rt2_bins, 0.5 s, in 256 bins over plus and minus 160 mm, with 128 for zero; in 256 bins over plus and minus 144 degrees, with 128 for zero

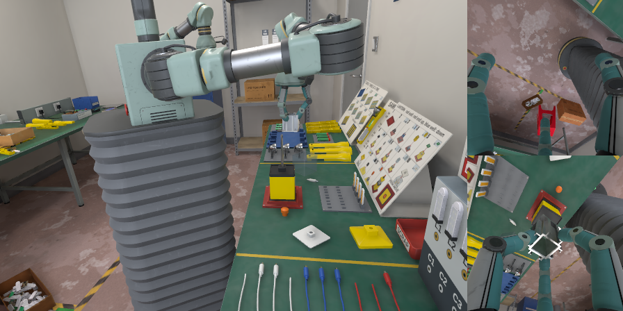R 397 -153 315, -1 0 -100, -89 46 1, 39, tips 0 -21 146, 25 15 145, -29 16 147. L 304 451 432, 0 0 -100, 50 -87 0, 142, tips 0 82 147, 71 -41 147, -71 -41 147. Base. Camera -35 -911 532, 28 89 -37, 94 -33 -8

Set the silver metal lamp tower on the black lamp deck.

0 121 147 83 128 128 130 211 128 128 128 128 128 128 129 129 128 128 128 128 128 128 128 0 128 128 128 128 128 128 128 128 128 128 128 128
